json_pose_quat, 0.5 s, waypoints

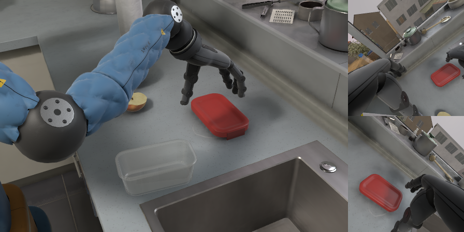R 601 -190 131, 0 -1 -100, 100 0 0, 96, tips 17 -13 122, 29 106 123, 6 107 125, -18 107 121. L 542 10 330, 0 0 -100, -100 0 0, 96, tips 17 13 122, 29 -106 123, 6 -107 125, -18 -107 121. Camera 267 -809 566, 30 76 -58, 91 -40 -5
{"right": {"position": [0.601, -0.190, 0.131], "rotation": [0.002, 0.707, 0.708, -0.001], "gripper": 0.096, "thumb": [0.017, -0.013, 0.122], "index": [0.029, 0.106, 0.123], "middle": [0.006, 0.107, 0.125], "ring": [-0.018, 0.107, 0.121]}, "left": {"position": [0.542, 0.010, 0.330], "rotation": [0.000, -0.708, 0.706, 0.001], "gripper": 0.096, "thumb": [0.017, 0.013, 0.122], "index": [0.029, -0.106, 0.123], "middle": [0.006, -0.107, 0.125], "ring": [-0.018, -0.107, 0.121]}}

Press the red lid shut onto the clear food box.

{"right": {"position": [0.659, -0.127, 0.070], "rotation": [0.005, 0.707, 0.708, 0.003]}, "left": {"position": [0.543, 0.010, 0.330], "rotation": [0.000, -0.708, 0.707, 0.001]}}
